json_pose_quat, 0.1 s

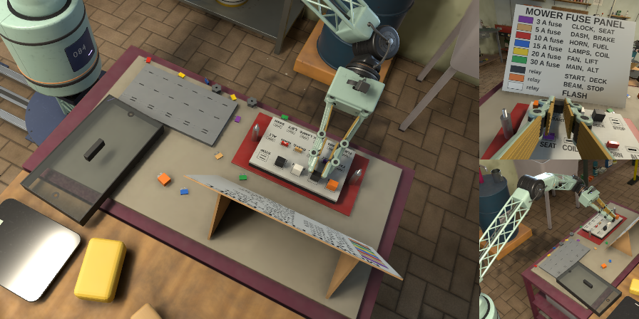R 1051 -173 942, 2 -91 -42, -100 -2 0, 21. Base. Camera 1022 -716 1800, -16 47 -87, 89 44 8
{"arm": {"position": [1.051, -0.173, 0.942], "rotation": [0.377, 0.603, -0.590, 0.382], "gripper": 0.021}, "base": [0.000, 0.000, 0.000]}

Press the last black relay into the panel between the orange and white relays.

{"arm": {"position": [1.051, -0.173, 0.937], "gripper": 0.000}}
